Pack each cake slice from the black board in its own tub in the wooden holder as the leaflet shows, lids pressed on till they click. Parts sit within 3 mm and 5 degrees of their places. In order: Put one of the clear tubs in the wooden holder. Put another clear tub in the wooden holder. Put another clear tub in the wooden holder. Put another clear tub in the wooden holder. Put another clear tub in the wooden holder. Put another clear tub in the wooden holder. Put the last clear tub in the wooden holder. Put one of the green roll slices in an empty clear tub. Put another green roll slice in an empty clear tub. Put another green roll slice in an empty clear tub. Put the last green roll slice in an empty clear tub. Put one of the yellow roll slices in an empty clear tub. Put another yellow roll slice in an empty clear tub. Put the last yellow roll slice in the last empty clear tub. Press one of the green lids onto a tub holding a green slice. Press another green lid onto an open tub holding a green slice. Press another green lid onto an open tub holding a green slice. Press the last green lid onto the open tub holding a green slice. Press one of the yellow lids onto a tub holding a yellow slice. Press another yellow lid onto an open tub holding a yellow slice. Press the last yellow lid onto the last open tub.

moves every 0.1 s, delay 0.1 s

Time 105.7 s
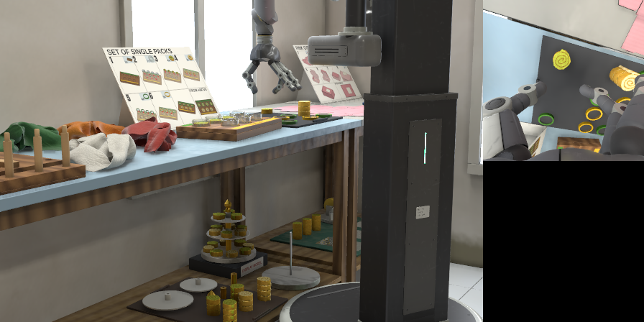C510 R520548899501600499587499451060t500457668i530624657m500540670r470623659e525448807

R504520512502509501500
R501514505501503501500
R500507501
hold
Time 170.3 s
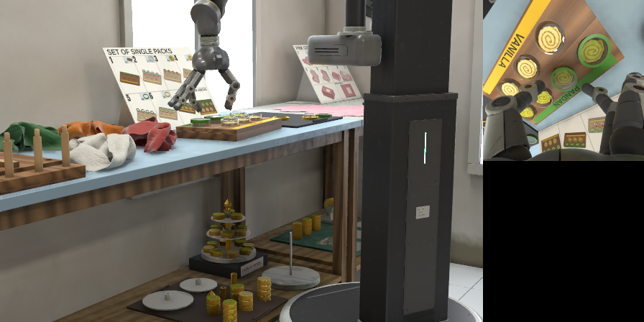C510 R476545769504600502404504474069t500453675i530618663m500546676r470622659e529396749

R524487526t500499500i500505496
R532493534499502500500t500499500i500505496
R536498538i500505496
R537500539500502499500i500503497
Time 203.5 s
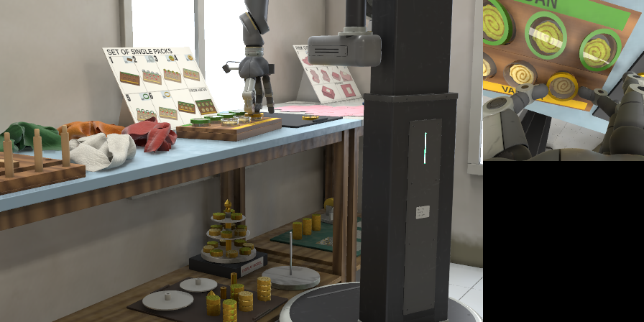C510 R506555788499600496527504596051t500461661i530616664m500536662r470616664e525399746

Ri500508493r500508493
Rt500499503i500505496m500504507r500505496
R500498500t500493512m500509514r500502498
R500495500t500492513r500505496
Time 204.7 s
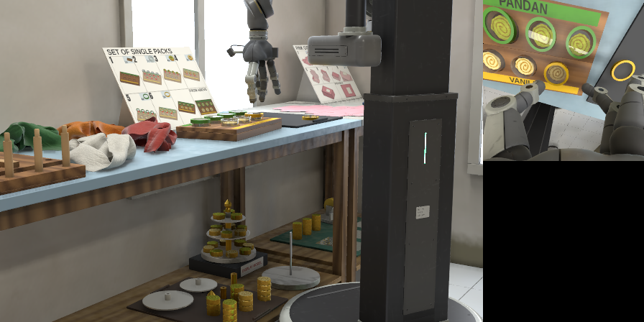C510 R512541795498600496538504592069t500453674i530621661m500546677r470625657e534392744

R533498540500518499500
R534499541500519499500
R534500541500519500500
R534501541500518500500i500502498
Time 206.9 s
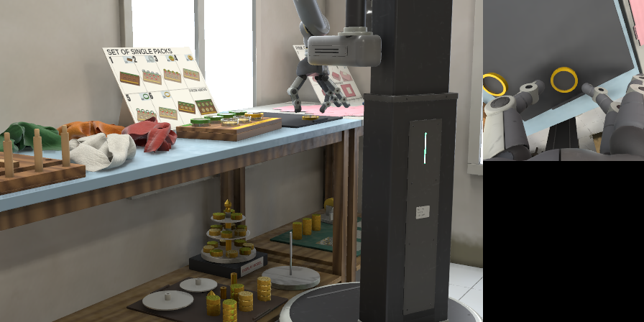C510 R557557849496600498595504531070t500452674i530622659m500546677r470625657e531414791

R501515500
R501515501t500505493m500496493
R500511501t500504493i500503497m500496493
R500508500t500503494m500496492
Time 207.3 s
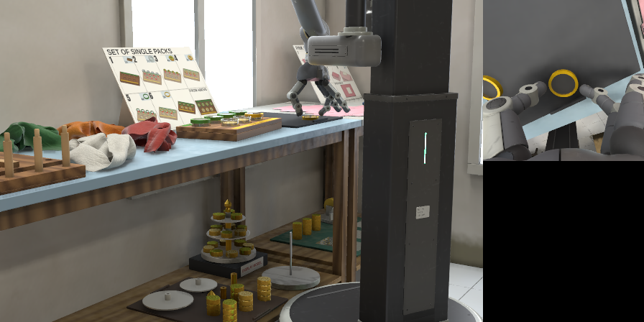C510 R557562849496600498595504531058t500458667i530621660m500540669r470625657e530418795

R500505500m500496493
R500504500t500501497m500496496
R500503500t500501497m500495498
Rt500502497
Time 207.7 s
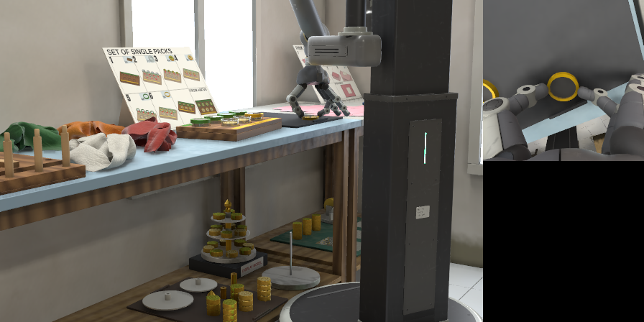C510 R558565849496600498595504531049t500462661i530621660m500534661r470625657e530419796

Rt500501502m500499500r500499501
Rt500502504i500501499m500497499r500495505
Ri500497503m500496499r500493506
Ri500494505r500493506
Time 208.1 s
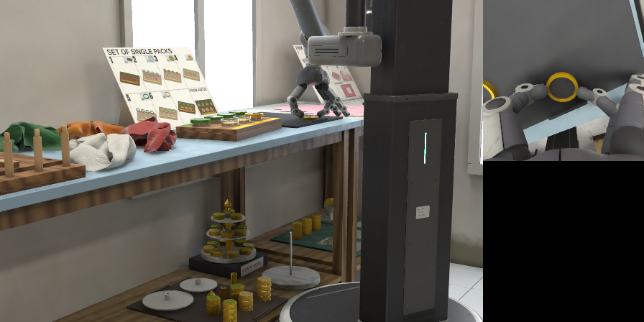C510 R557565849496600499595504531049t500461661i530621661m500533661r470624658e530419796

R501500500i500494505r500492506
R501496500i500494504r500492506
R500490499i500496503m500497499r500492506
R497480496501500498500t500505494i500497502m500495498r500492505
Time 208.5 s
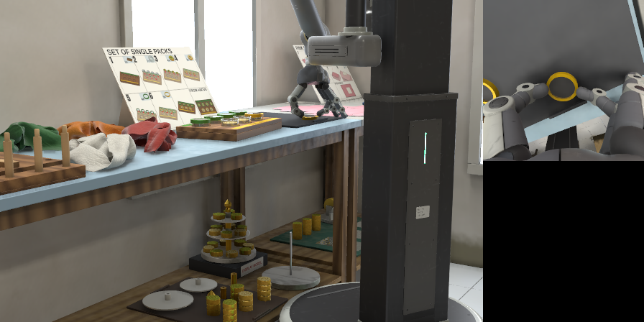C510 R558564849496600498595505531048t500461663i530613667m500532661r470614666e530419795

R493473491501500497500i500496503r500495503
R485472481501500497500i500498501r500497502
R478474471500500497500t500505497i500499501r500496502
R473480463500500497500e485484451
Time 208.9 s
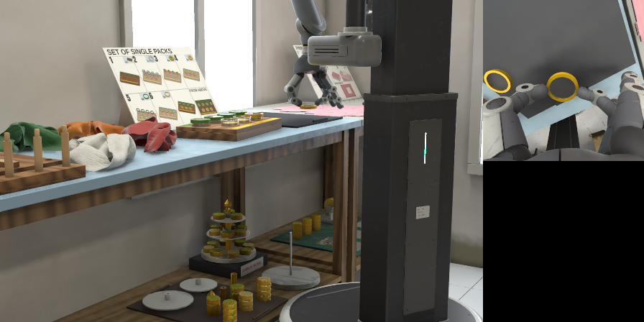C510 R553552843499600500595501531049t500461660i530609669m500534661r470607671e527408779

R470487460501501497500i500499501
R469493459501501497500i500501499m500493498r500497501
R469495459500500497500
R469497459500500497500
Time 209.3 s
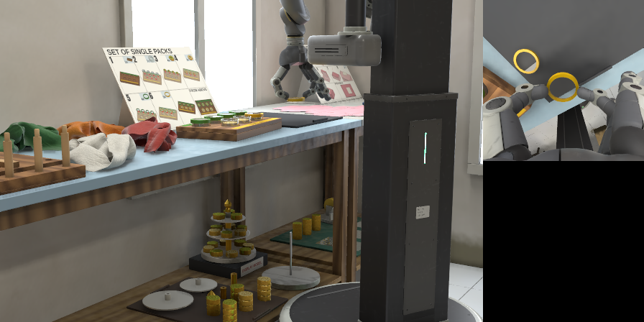C510 R540546825503600502595496530049t500461659i530609670m500534661r470601673e522404756

R469499458500500497500
R469501458500500497500
R469501459500501497500
R469500459e498507453
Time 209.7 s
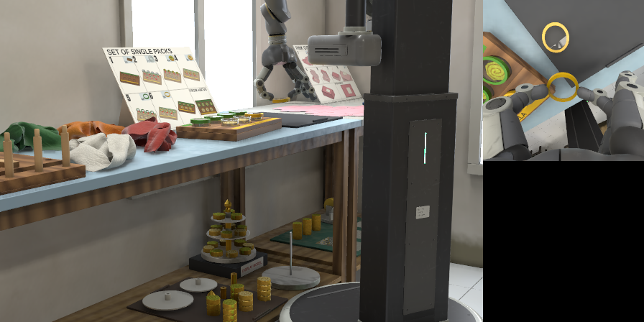C510 R526546807508600503595491530049t500461659i530607671m500534661r470600673e519405735

R469500459e502505457
R470500459500500500500e505503461
R470500459e507503464
R470501459e508505466
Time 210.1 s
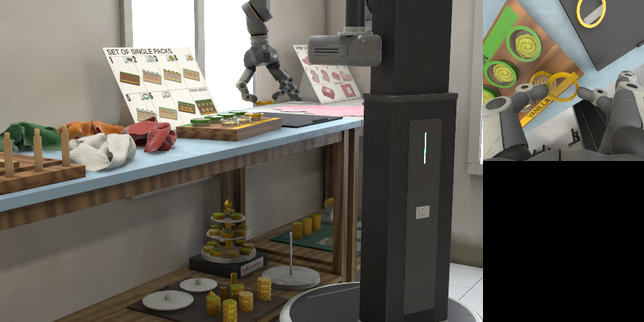C510 R512546788509600503595490529049t500461659i530606671m500534661r470600673e521407716

R471501461
R475502467499501500500
R481505474
R488508484
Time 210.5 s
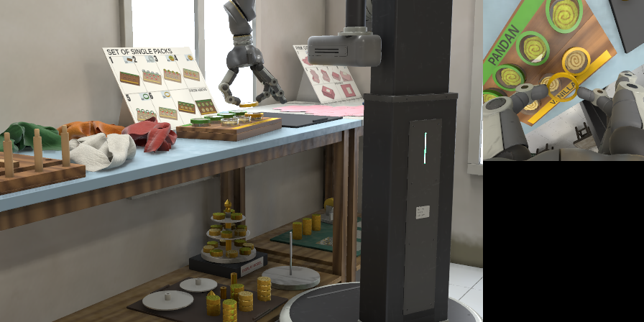C510 R500547772510599503596490528049t500461659i530606671m500534661r470600673e524410704

R494508492
R498505497
hold
R500500500
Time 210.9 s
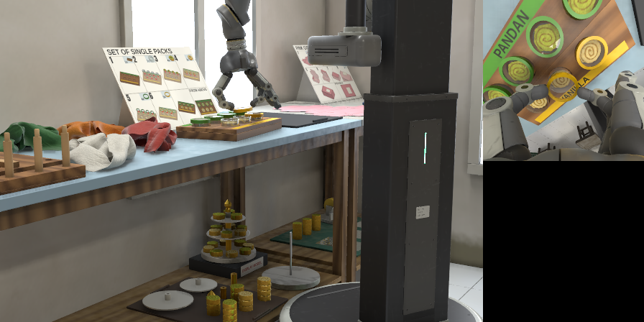C510 R498549769510599503596490528049t500461659i530606671m500534661r470600673e523412703

hold
hold
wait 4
R499505500
R497509500
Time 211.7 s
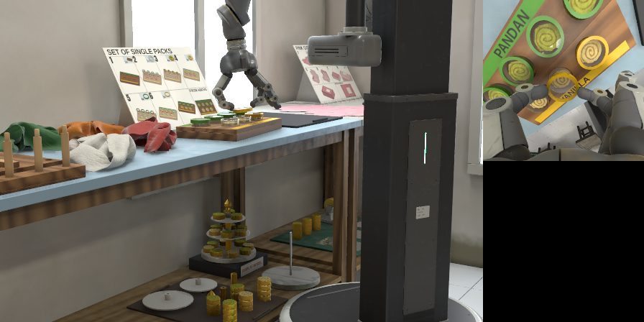C510 R498550769509600503596490528049t500461659i530606671m500534661r470600673e522412703

R497508501
R500505501
R503504500
R503503500500500501500
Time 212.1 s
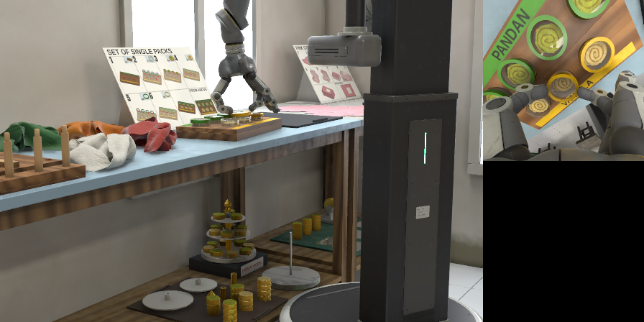C510 R497553769510600503595490528049t500461659i530606671m500534661r470600673e520414704

R502502501499500504500
R502502501498500508500
R502504501497500509500
R502506500498500508500
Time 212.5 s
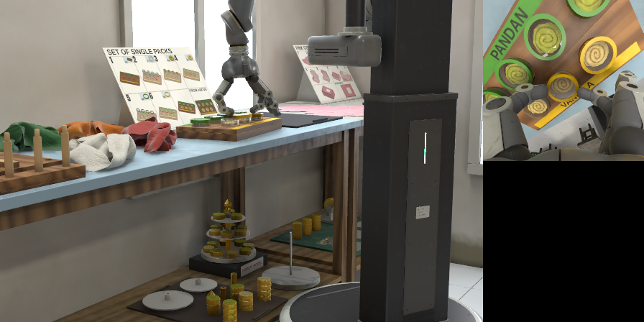C510 R498554769502600500596498528049t500461659i530606671m500534661r470601673e521410710

R500508500499500505500
R500510500
R500513500
R500514500
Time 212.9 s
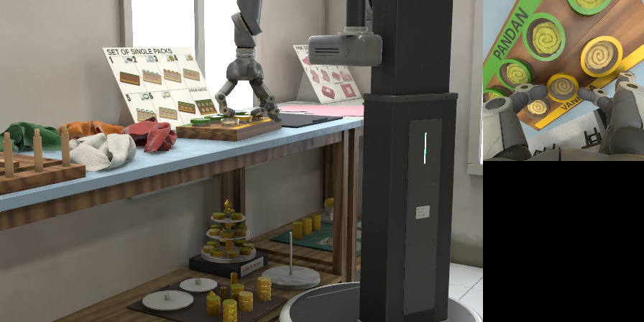C510 R498556769495600499596505528050t500461658i530607671m500534658r470601673e521409713

hold
hold
R500506499
R501499499499501500500
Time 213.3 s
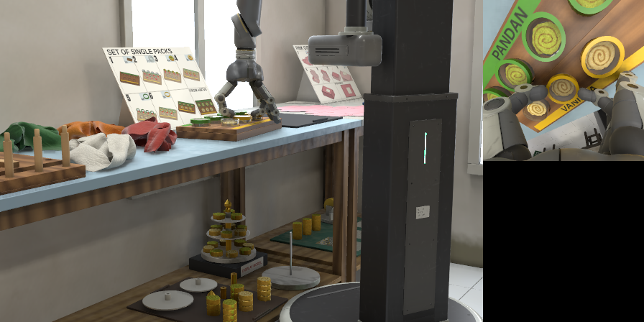C510 R498557769496600500596504528050t500461657i530608671m500535658r470601673e521409713

R501496499499503500500
R500494499500504500500
R500495499
hold
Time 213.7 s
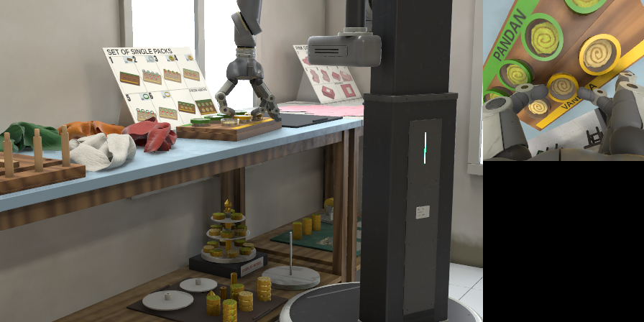C510 R498555769496600499597504524049t500462659i530607671m500534661r470601673e522408712

hold
hold
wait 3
R500501500t500502500i500502499m500496499
R500502500t500501500i500501500m500499500
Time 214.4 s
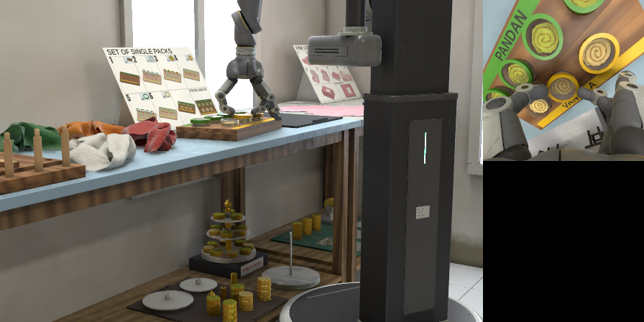C510 R498555769496600499597504524049t500461659i530607671m500534661r470601673e522408712

Rt500499501m500501501
Rt500499501m500501502
R500500500
hold
